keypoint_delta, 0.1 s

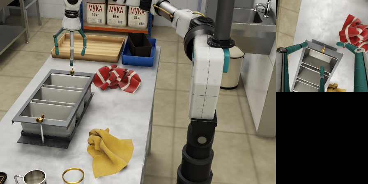R -291 739 1536, -9 99 4, 95 10 -30, 120, tips 0 -66 199, 58 34 200, -57 33 199. Base. Camera 926, 2 51 86, 100 -3 0

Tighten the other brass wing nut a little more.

R500467500446437525416521537t500500500i499499499m500500500
